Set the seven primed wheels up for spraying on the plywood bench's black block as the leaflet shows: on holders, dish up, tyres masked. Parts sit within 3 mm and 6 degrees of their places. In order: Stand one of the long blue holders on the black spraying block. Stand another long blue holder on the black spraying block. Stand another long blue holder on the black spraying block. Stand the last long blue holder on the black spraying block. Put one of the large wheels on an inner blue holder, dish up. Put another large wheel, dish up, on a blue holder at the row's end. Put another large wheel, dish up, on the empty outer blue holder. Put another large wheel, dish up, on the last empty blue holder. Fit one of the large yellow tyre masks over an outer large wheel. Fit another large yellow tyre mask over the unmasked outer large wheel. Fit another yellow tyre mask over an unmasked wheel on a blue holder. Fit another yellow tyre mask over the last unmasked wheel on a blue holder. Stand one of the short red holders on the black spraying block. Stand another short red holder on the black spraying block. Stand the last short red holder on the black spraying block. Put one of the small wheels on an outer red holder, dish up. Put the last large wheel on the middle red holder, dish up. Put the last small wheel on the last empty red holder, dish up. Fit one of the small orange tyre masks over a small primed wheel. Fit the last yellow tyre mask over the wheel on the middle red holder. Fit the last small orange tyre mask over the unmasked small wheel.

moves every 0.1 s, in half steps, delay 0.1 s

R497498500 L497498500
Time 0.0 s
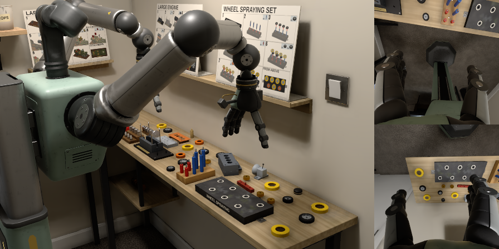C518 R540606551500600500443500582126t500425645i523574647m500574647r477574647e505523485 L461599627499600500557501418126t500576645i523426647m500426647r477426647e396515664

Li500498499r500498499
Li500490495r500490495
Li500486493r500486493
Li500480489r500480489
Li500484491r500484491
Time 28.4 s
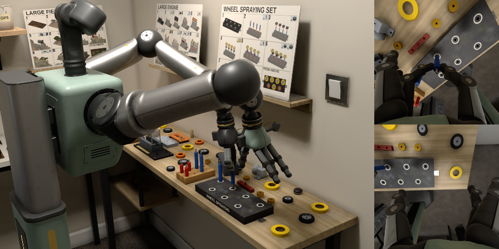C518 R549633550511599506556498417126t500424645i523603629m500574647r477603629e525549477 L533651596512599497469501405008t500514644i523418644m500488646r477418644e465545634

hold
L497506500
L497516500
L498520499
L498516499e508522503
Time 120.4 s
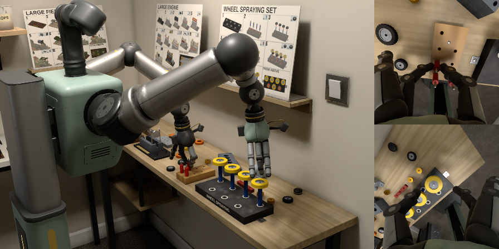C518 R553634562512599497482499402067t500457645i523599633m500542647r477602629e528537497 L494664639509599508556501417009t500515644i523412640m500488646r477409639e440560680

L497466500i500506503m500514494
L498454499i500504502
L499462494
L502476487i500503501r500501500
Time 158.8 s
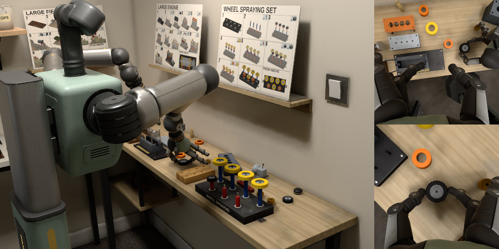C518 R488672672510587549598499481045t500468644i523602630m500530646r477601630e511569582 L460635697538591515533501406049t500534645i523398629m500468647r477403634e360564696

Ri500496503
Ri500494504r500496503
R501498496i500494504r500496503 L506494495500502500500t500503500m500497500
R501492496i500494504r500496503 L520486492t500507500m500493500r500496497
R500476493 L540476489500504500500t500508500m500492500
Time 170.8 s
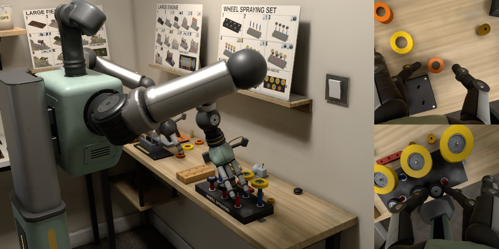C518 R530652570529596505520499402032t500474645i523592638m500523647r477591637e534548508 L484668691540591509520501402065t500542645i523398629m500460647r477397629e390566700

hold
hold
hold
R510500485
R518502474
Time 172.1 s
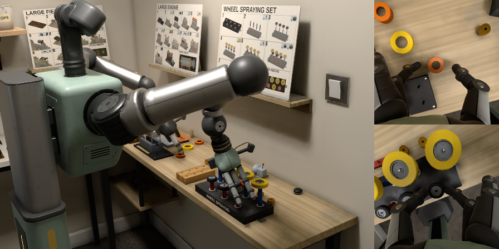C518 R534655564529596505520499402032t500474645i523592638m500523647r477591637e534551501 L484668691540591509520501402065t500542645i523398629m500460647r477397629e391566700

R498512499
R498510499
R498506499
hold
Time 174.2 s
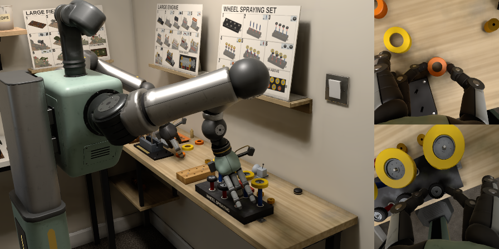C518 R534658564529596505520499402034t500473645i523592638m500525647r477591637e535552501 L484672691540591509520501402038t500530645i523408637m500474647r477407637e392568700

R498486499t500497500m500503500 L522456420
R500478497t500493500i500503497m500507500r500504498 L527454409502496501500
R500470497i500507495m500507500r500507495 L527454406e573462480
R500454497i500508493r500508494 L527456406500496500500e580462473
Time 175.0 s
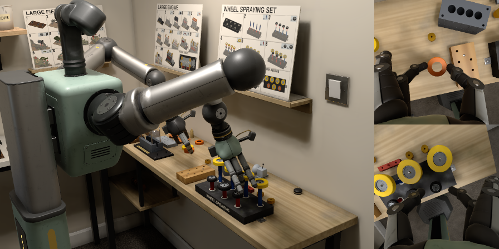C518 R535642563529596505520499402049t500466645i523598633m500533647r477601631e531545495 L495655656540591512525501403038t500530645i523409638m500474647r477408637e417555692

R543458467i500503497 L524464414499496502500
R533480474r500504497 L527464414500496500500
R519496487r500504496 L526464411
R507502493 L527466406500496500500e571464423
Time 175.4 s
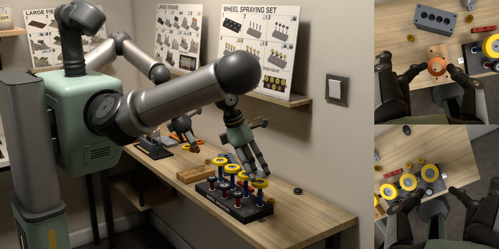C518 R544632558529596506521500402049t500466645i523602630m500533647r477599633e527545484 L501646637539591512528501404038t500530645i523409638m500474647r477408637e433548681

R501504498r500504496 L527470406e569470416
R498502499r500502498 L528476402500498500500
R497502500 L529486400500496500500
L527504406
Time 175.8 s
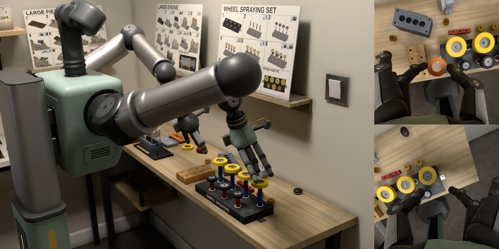C518 R545633557529596505520499402049t500466645i523602629m500533647r477599632e527546483 L508640616538591513530501405038t500530645i523409638m500474647r477408637e448542664

L524522414500498500500
Rr500502498 L517538438498498499500
L510548458498498499500
L504548481
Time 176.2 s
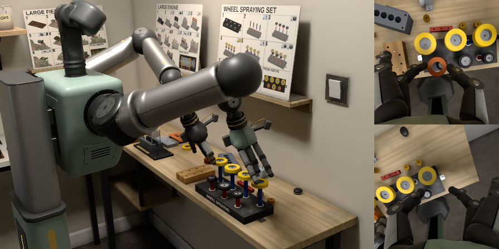C518 R545634557529596505520499402049t500466645i523602629m500533647r477598633e527546484 L514644598538591514533501405038t500530645i523409638m500474647r477408637e460545648

Rr500505495 L499538494
L498522499
hold
hold
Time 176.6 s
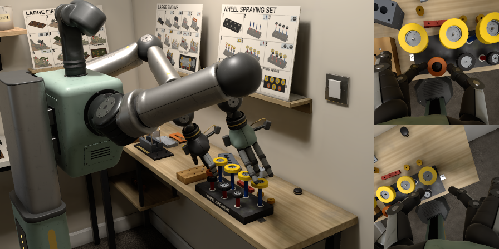C518 R545634557529596505520499402049t500466645i523602629m500533647r477597634e527546484 L514653596538592514533501406038t500530645i523409638m500474647r477408637e463551645

hold
hold
L496498502
R496498502 L495498504
hold
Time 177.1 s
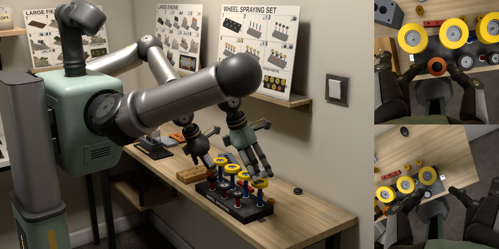C518 R545634557529596505520499402049t500466645i523602629m500533647r477598633e527546484 L514653596538591514533501406038t500530645i523409638m500474647r477408637e463551645

hold
hold
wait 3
L496504499
L496510499
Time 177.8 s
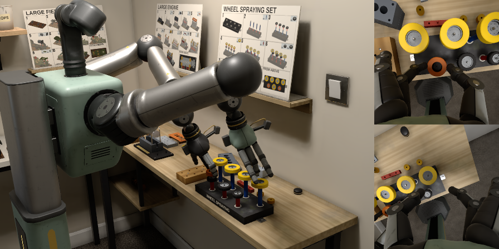C518 R545634557529596505520499402049t500466645i523602629m500533647r477598633e527546484 L514653596538591514533501406038t500530645i523409638m500474647r477408637e463551645

L496510499
L497510500
L497512500
L497512500
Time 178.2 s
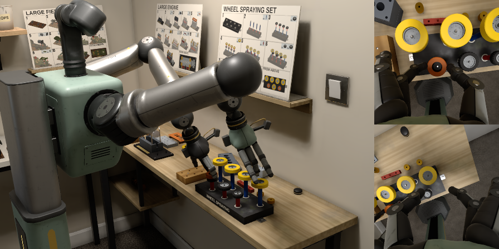C518 R545634557529596505520499402049t500466645i523602629m500533647r477598633e527546484 L514656596538591514533501406038t500530645i523409638m500474647r477408637e464552645

L497512500
L497514500
hold
hold
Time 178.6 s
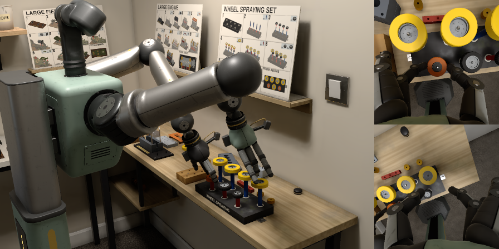C518 R545634557529596505520499402049t500466645i523602629m500533647r477598633e527546484 L514658596538591514533501406038t500530645i523409638m500474647r477408637e465554645

hold
L497498500t500498500m500503500
L497496500t500499500m500501500
Lt500501500m500499500
L497496500t500501500
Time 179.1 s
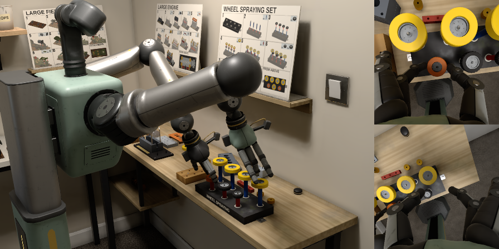C518 R545634557529596505520499402049t500466645i523602629m500533647r477598633e527546484 L514658596538591514533501406039t500530645i523409638m500473647r477408637e465554645

L497492500t500502500m500499500
L497486500t500502500m500499500
L497478500t500505500i500499500m500495500r500499500
L497470500t500507500i500494496m500492500r500495496
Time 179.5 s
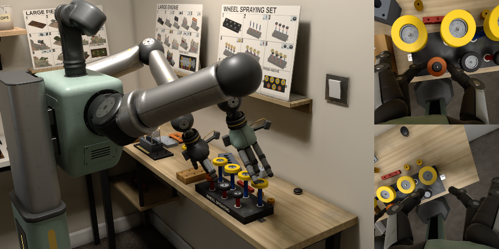C518 R545634557529596505520499402049t500466645i523602629m500533647r477598633e527546484 L514658596538591514533501406041t500531645i523409638m500472647r477408637e464553645

L497456500t500505500i500492494r500493494
L497446498i500494495r500492494
L497450500r500492493
L497462500t500501500i500496497r500493494
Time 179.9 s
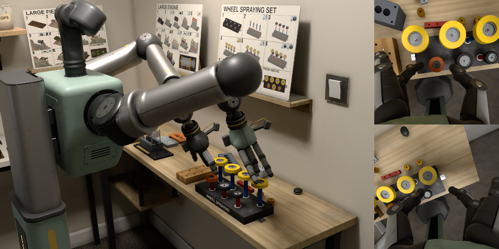C518 R545634557529596505520499402049t500466645i523602629m500533647r477598633e527546484 L514649596538591514533501406054t500537645i523403634m500465647r477404635e462548646

L497480500
hold
L497498500i500496497
hold
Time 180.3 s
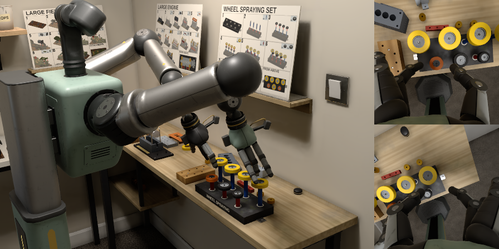C518 R545634557529596505520499402049t500466645i523602629m500533647r477598633e527546484 L514644596538591514533501406055t500537645i523400631m500464647r477397629e461545646

B500501500
B500507500
Li500498498 B501518500
B502532500
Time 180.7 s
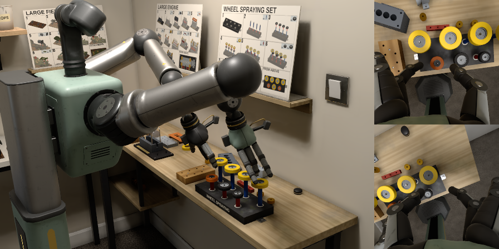C518 R544634558529596506520500402049t500466645i523602629m500533647r477598633e527546485 L513644596538591514533501406055t500537645i523399631m500464647r477397629e460545647

B503545500
B503553500
B504559500
B504562499
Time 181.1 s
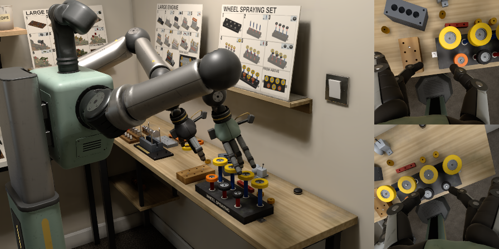C518 R533633576529596505521499402049t500466645i523602629m500533647r477598633e518545501 L502644615538591514533501406055t500537645i523399631m500464647r477397629e451545663

B504561499
B503559500
B503550500
B502541500
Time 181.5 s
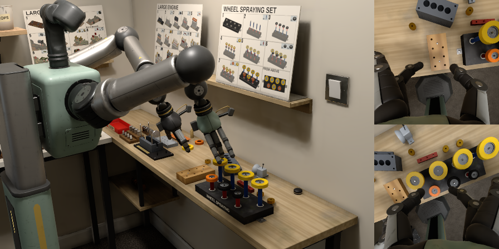C518 R520634598529596505520499402049t500466645i523602629m500533647r477598633e504546522 L489644637538591514533501406055t500537645i523399631m500464647r477397629e438545685

B502531500
B501518500
hold
hold
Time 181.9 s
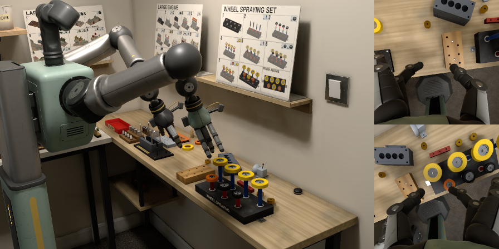C518 R514633608529596505520499402049t500466645i523602629m500533647r477598633e497546534 L483644647538591514533500406055t500537645i523399631m500464647r477397629e430545697

hold
hold
hold
hold
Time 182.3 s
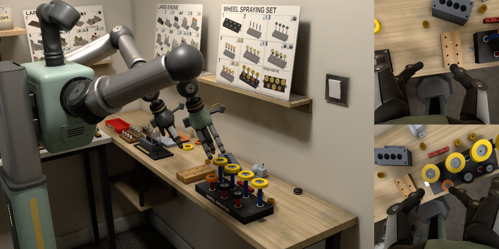C518 R515634607529596505520499402049t500466645i523602629m500533647r477598633e497546534 L484644646538591514533501406055t500537645i523399631m500464647r477397629e431545696

hold
hold
hold
hold
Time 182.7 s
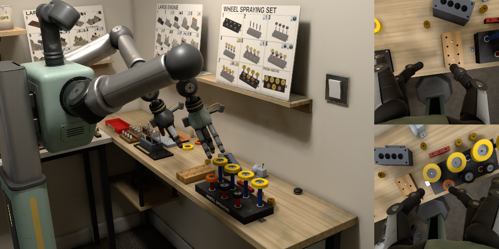C518 R515634608529596505520499402049t500466645i523602629m500533647r477598633e497546534 L483644646538591514533501406055t500537645i523399631m500464647r477397629e430545697

R493502520501498498500t500497500m500503500 L486496517499500502500
R490508539500496497500t500494500m500506500 L473494535498500503500
R483514562498494496500t500491500m500509500 L461490556498500506500
R481518579501492496500t500489500m500511500 L452488571498500506500
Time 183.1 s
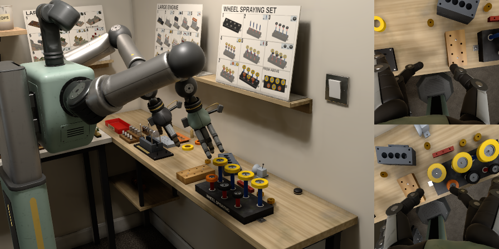C518 R514635613530595506522499402055t500463645i523602629m500536647r477598633e498545539 L480643651536592513533501406055t500537645i523399631m500464647r477397629e428545701

R480522591502490494500t500490500m500510500 L444486583497500508500
R478526597502490494500e515490604 L439484587498500510500
R477526601503490492500 L435484589498500510500
R476526600503488492500 L435486589496500509500
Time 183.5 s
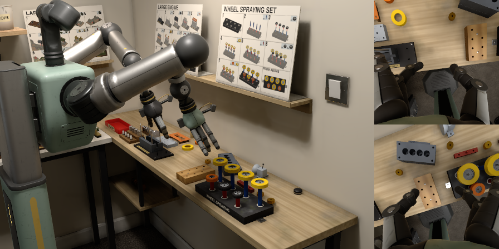C518 R509641633533594508529498404076t500453645i523602629m500546647r477598633e502542560 L468640669531595512533501405055t500537645i523399631m500464647r477397629e416543718

R475526602503488495500 L439486587496498509500e412496570
R478526600503490495500t500499500 L441486583498498510500e414500559
R480524598505490493500 L440484585498500510500e405492551
R479524593505488493500 L438486588498500510500e401486540
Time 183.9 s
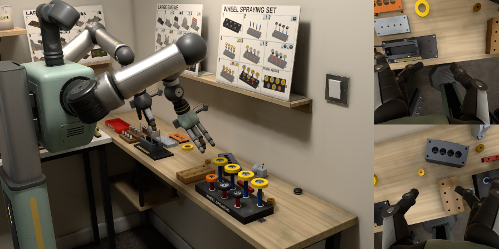C518 R505647655536592513536499407077t500452645i523602629m500547647r477598633e501545584 L455638688524597509533501406055t500537645i523399631m500464647r477397629e397543733

R478524597503488495500 L435486592498500510500e396498539
R477526599502490494500 L437488590496500512500e400512537
R478526600503490492500 L439490589495500511500e405520531
R478528600505488493500 L442494586496500509500e412522524
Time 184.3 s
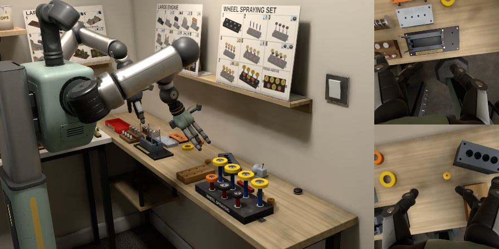C518 R500652677539591517544498410078t500452645i523602629m500547647r477598633e497549604 L441635708516599506533501406055t500537645i523399631m500464647r477397629e374542742

R481528597505488493500 L455498564500500507500
R479528595505488493500 L472502536501500506500
R481530597506490495500 L488502514
R481532592505490496500 L496502502
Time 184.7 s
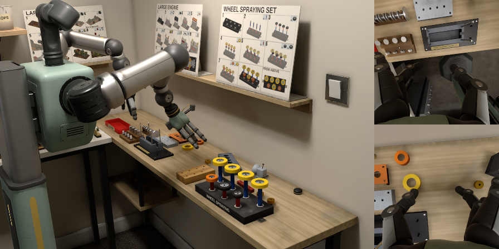C518 R495659699541588523551498414078t500452645i523602629m500547647r477598633e488557621 L432635720512599504533500406055t500537645i523399631m500464647r477397629e359546746

R482530581503490495500
R484526564503492495500e466550542 L500498497
R492516536e484542523
R499508509503498500500
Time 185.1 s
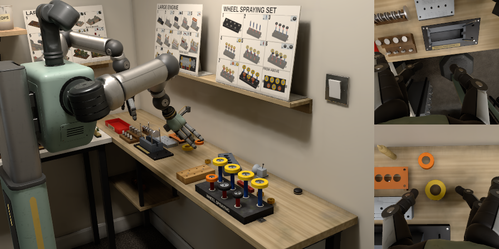C518 R492666716542587526556498417078t500452645i523602629m500547647r477598633e478567633 L432636721511599505533501406055t500537645i523399631m500464647r477397629e359547746

hold
hold
hold
hold
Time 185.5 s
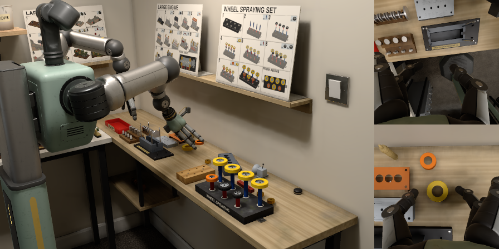C518 R492666716542587528557499418078t500452645i523602629m500547647r477598633e479569634 L432636720511599505533501406055t500537645i523399631m500464647r477397629e359546746

hold
hold
R502498494 L502498494
hold
hold
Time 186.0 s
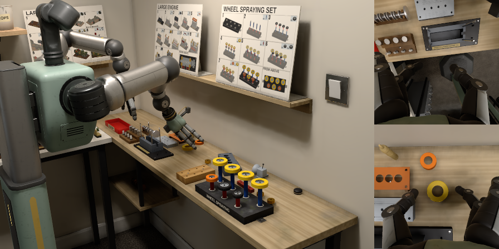C518 R492666716542587528557499418078t500452645i523602629m500547647r477598633e479569634 L432636720511599505533501406055t500537645i523399631m500464647r477397629e359546746

hold
R498512496t500501500m500499500
R499526494t500505500m500495500
R499526494t500508500m500492500
